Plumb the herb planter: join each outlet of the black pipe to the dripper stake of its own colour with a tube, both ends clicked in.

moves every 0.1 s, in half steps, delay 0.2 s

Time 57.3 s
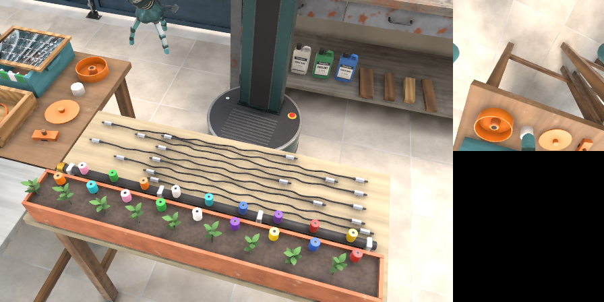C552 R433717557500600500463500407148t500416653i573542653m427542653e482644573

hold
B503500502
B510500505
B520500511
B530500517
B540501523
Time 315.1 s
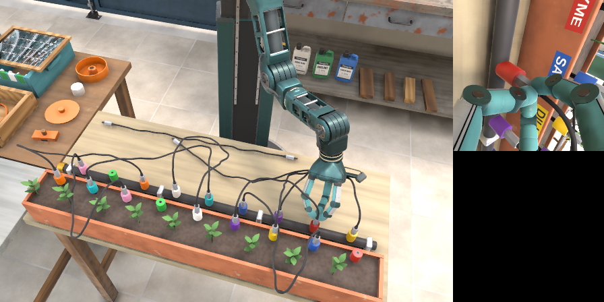C552 R563726377480566428455428447000t500500644i510506651m490506651e539686468

R522428548501500502500i504502501m496502501
R517404544t500499500
R511394542488500501500m501500500
R501398542474496504500
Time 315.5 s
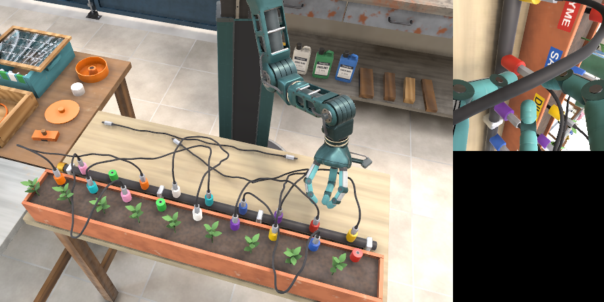C552 R567717385480567428455428446030t500477653i520512653m479512653e541687472

R479420550464484519500
R457444556463472537500
R443472554470468551500
R438492547482470557500
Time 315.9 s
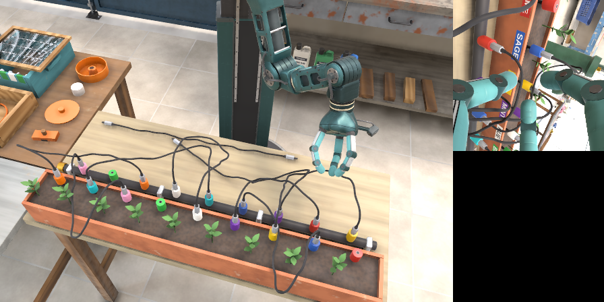C552 R567696394481553417463418456030t500477653i520512653m480512653e541690478

R436508541492472560500
R435518537499474563500
R437522536507476564500
R437524536511476563500
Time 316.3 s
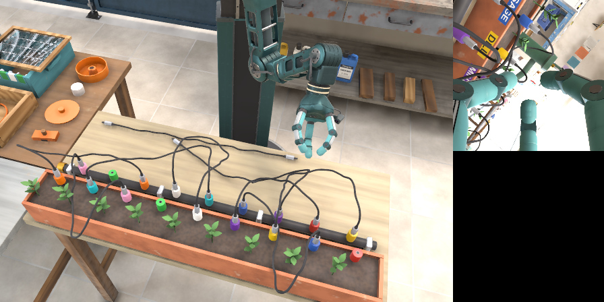C552 R554692405485534407509407465030t500477653i520512653m480511653e531695494

R437528536516478563500
R439530535520480562500
R440530533525482561500
R440530533529484560500
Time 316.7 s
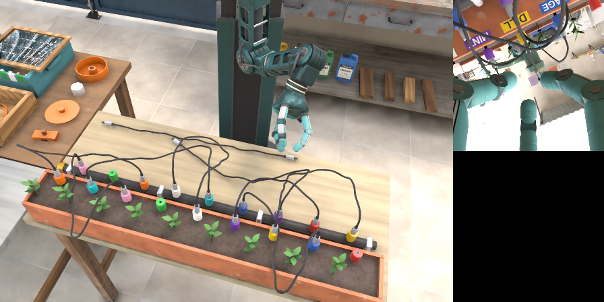C552 R540698413486535407556426464030t500477653i520512653m480511653e522697505

R441530535534486557500
R441532535538488556500
R443532537540490555500
R443532537543492553500
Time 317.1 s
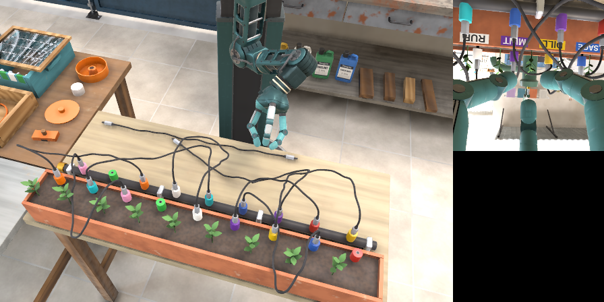C552 R527704421480548414586466461030t500477653i520512653m480511653e517696512

R443532537546494550500
R444532538548496546500
R445530540552500544500
R443530541555504542500
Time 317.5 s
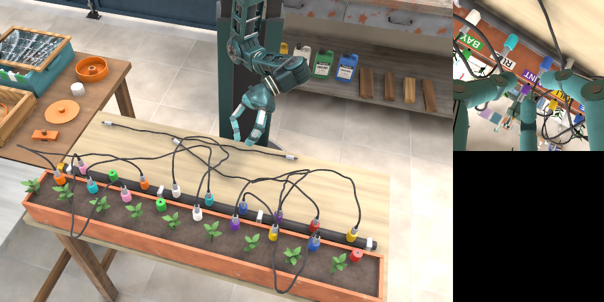C552 R514712430464563431592514465030t500477653i520512653m480511653e515696516

R441530541557508538500
R439530542557512535500
R436530541557520530500
R432532539553526526500
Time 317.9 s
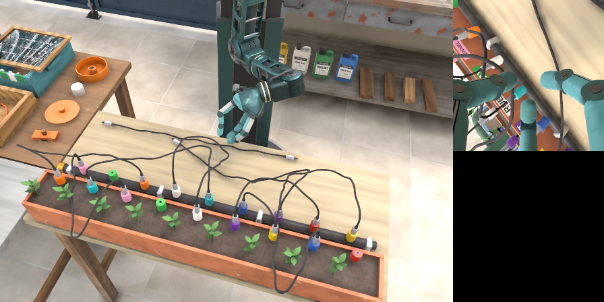C552 R501719440442571460581553478030t500477653i520512653m480511653e516696516

R426534531543530518500
R426536524531530512500
R437536516516520505500
R454534508
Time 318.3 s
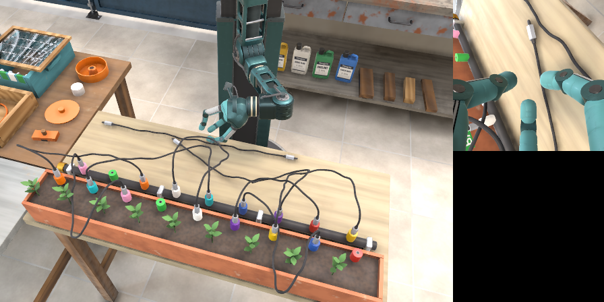C552 R485725450426567500567574490030t500477653i520512653m480511653e520697511

R475522506500500500500
hold
hold
hold
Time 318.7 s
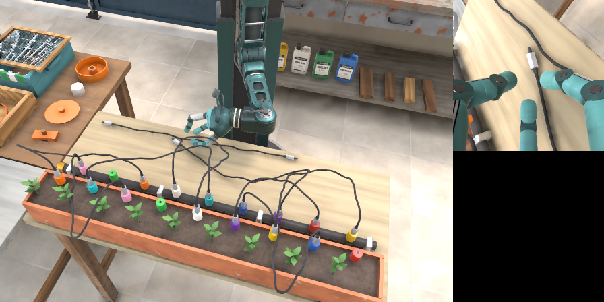C552 R475732453425565512564576490030t500477653i520512653m480511653e521697508

hold
hold
R470524502
R442548502
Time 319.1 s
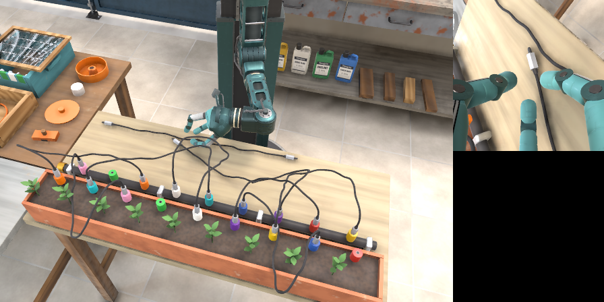C552 R475732453425565512564576490030t500477653i520512653m480511653e521697509

R444548504
R461534504500500500500
R475520503
R486512501500502500500
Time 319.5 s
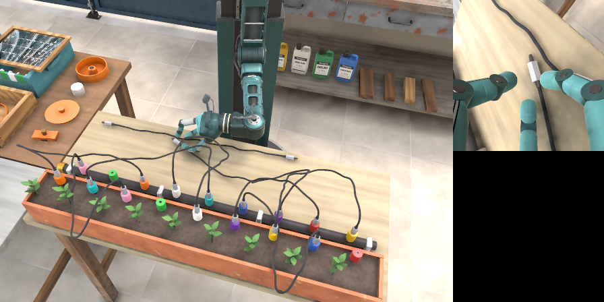C552 R466739453425565512564576490030t500477653i520512653m480511653e522697508

R491506494500510500500
R492504489500516500500
R492504489500512500500
hold
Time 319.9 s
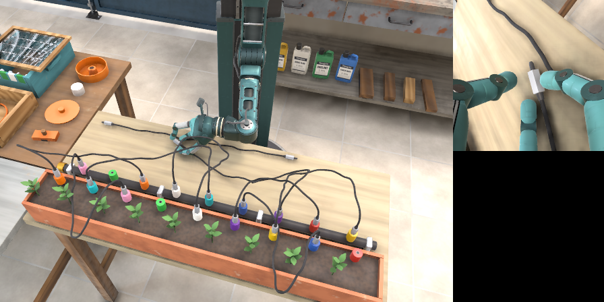C552 R462742454425565515564576488030t500477653i520512653m480511653e522697505

hold
R500502500
R500502500498502501500i499500500
R502506503498508501500
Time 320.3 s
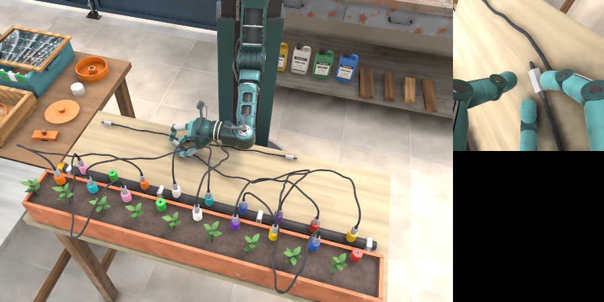C552 R461743453426565519563576485029t500477653i520512653m480511653e521696501

R502508506498514501500
R501506504i501501500
R501506502500504500500t500503500i500500501m502499500
Rt500504499i497498499m504498499
